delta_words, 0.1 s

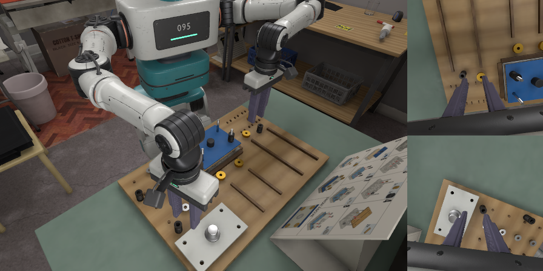R -33 516 273, 0 100 0, -83 0 56, 38. L 179 507 626, 0 100 -1, -74 -1 -68, 34. Base. Camera 619, 1 69 72, 100 -1 0

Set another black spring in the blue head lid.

R right 0 L right 23 down 19 away 18 tipaway 0 B500500500
